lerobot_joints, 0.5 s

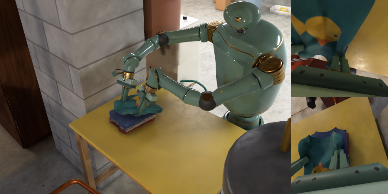R joints 92 33 -83 71 -118 70 -3, 694 -175 113, 35 29 -89, 39 -91 -14, 5. L joints 80 -4 -67 66 68 -105 -69, 643 -49 110, 45 -1 -89, -26 96 -14, 7. Torso joints 218. Base. Camera 1030 1181 1098, -26 -77 -58, -94 35 -3
{"right_j1.pos": 91.6, "right_j2.pos": 33.2, "right_j3.pos": -83.3, "right_j4.pos": 71.4, "right_j5.pos": -118.4, "right_j6.pos": 70.5, "right_j7.pos": -2.9, "right_grip.pos": 5, "left_j1.pos": 79.8, "left_j2.pos": -3.8, "left_j3.pos": -67.1, "left_j4.pos": 66.0, "left_j5.pos": 68.0, "left_j6.pos": -105.2, "left_j7.pos": -69.4, "left_grip.pos": 6, "t1.pos": 217.6, "forward.pos": 0.0, "left.pos": 0.0, "turn_left.pos": 0.0}

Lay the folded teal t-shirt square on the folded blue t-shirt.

{"right_j1.pos": 91.5, "right_j2.pos": 27.1, "right_j3.pos": -83.5, "right_j4.pos": 60.3, "right_j5.pos": -115.8, "right_j6.pos": 71.3, "right_j7.pos": -9.0, "right_grip.pos": 4, "left_j1.pos": 80.6, "left_j2.pos": -5.4, "left_j3.pos": -66.4, "left_j4.pos": 57.7, "left_j5.pos": 67.3, "left_j6.pos": -99.2, "left_j7.pos": -76.4, "left_grip.pos": 6, "t1.pos": 217.5, "forward.pos": 0.0, "left.pos": 0.0, "turn_left.pos": 0.0}
